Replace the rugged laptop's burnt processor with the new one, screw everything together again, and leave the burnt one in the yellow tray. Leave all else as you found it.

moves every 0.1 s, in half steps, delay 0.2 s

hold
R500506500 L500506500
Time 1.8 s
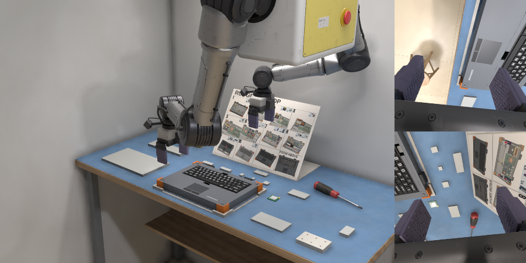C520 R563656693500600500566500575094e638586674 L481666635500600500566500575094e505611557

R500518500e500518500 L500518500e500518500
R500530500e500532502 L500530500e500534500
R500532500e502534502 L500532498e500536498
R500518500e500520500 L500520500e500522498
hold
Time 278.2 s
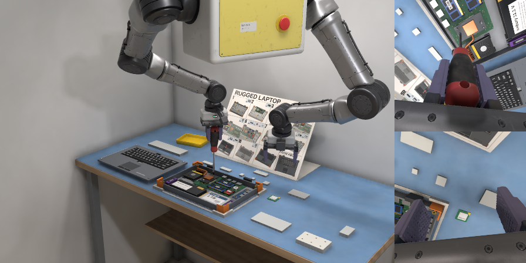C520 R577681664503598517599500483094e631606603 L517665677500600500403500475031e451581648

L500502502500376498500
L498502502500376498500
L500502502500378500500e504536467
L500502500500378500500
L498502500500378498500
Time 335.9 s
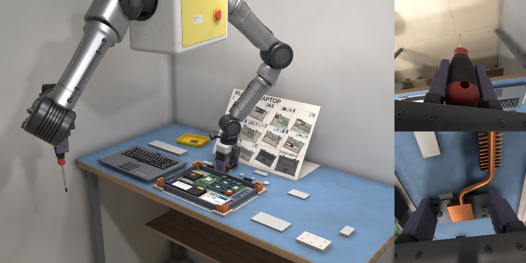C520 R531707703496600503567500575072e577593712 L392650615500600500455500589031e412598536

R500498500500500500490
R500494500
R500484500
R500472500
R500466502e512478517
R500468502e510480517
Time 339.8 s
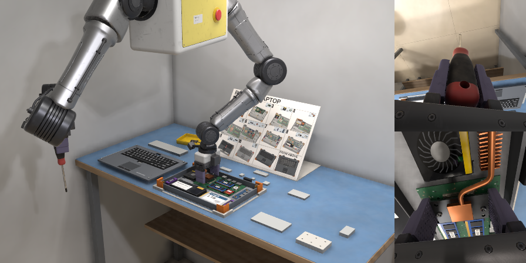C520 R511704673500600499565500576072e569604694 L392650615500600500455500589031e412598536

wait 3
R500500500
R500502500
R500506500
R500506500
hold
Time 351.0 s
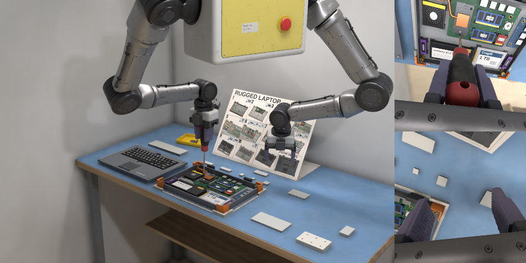C520 R577681665503598517599500485082e639604616 L508662667500600499584500445031e445605616

L500500500500378500500e543534457
L500500500500378502500
L500500500502380502500
L500500498502380500500
L500500498500378500500e561526458
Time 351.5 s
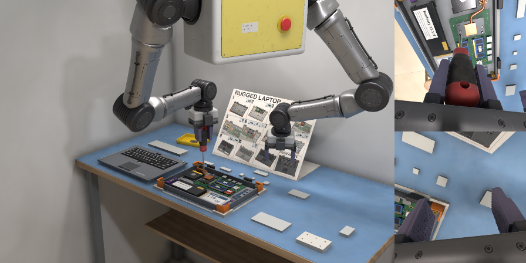C520 R577681665503598517599500485082e639604616 L507662667500600500585500552031e456615604

L500502500500378502500
L500506500500378502500
L502506498502378500500e578512462
L502506496502388502500
L500504500500430502500
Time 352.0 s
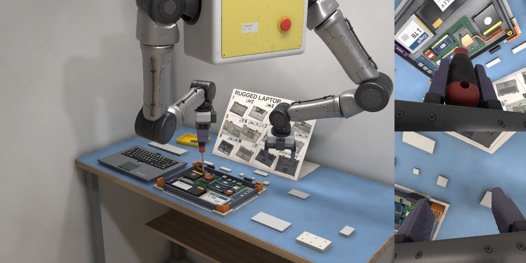C520 R577681665503598517599500485082e639604616 L507662667500600500489500599031e474622593

L502502500500474500500
hold
L500498500
hold
hold
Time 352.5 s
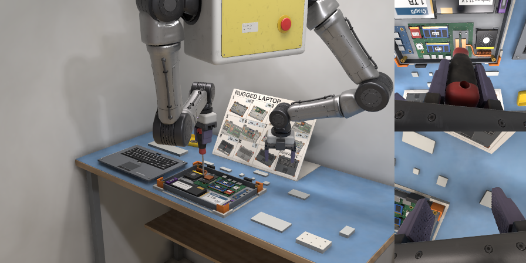C520 R577681665503598517599500485082e639604616 L507663666500600500440500580031e484623588

L500498502
hold
L500498502
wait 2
L500508500
L502516500
L502514500500510500500
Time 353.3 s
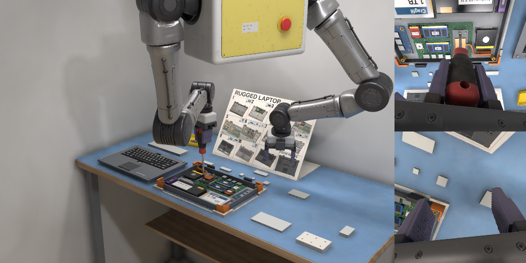C520 R577681665503598517599500485082e639604616 L507663667500600500440500580031e484622588

L500506500500526500500
L500502500500562500500e452498516
L500502500500600500500
L500502502500618500500
L500502502500622500500e424484537
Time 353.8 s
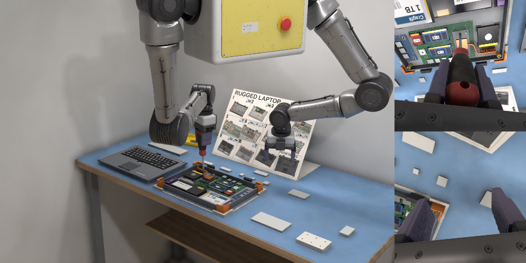C520 R577681665503598517599500485082e639604616 L507665667500600500460500591031e480622590

L500502502500622500500
L500502500500622498500
L502502500500622500500e437470544
L502502500500622500500
L502502500500622500500
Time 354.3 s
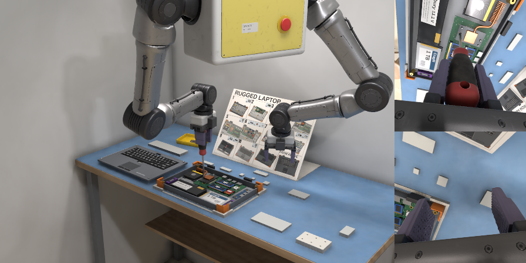C520 R577681665502598517599500485082e639604616 L507665667500600500564500577031e461618600

L502502500500622500500
L502502500500622500500e458462549
L500502500500620500500
L500502500500620500500
L502502500500620500500
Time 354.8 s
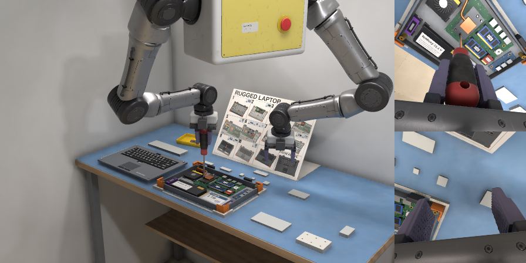C520 R577681665502598517599500485082e639604616 L508665667500600500597500475031e448609612

L502502500500620502500
L502502498500622502500e482454549
L500502498500622500500
L500502500500622500500
L500502500500620502500
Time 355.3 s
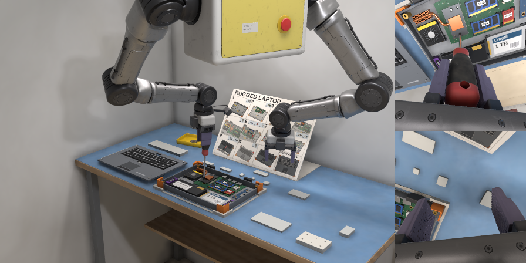C520 R577681665503598517599500485082e639604616 L508665667500600500520500402031e441598625

L500502500502620502500
L500502500502622500500
L500502500502622500500e506450546
L500502500502622502500
L500502502502622502500
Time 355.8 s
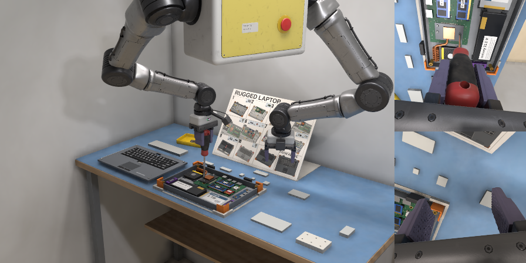C520 R577681665503598517599500485082e639604616 L507665667501600499421500439031e439586636

L500502502502622502500
L500502502502620502500
L500502502502622502500
L500502502502614502500
L500502502502572502500
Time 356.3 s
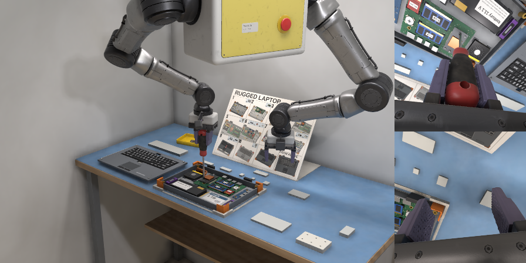C520 R577681665503598517599500485082e639604616 L507665667500600499411501545031e443573647

L502502502502526502500
hold
hold
L500492502502492500500
L498484500502478500500
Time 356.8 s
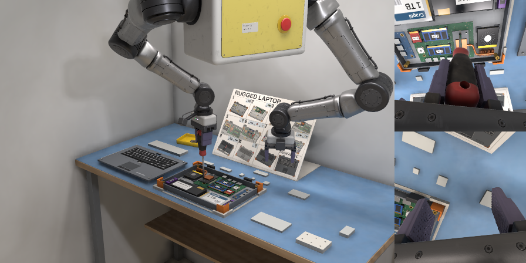C520 R577681665503598517599500485082e639604616 L507665667500600499447500585031e446567651

L500484500502438500500
L502490500500400500500
L504496498500382500500
L502496500500378500500
L502496500502378500500
